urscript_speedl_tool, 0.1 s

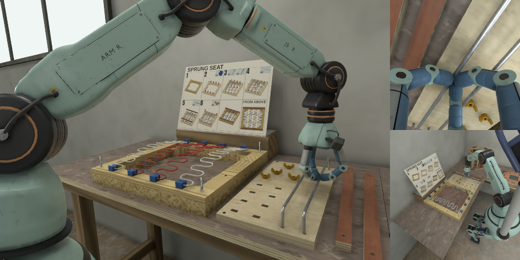R 300 248 582, 0 100 0, -82 0 57, 1, tips 0 -11 132, 6 4 132, -5 4 132. Base. Camera 283, -1 18 98, 100 4 0

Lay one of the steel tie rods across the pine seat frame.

speedl(in_tool([0.000, 0.000, -0.007, 0.00, 0.00, 0.00]), a=5)
rq_move(237)
set_thumb([0.000, 0.000, 0.000])
set_index([0.000, 0.000, 0.000])
set_middle([0.000, 0.000, 0.000])
set_base([0.000, 0.000, 0.00])
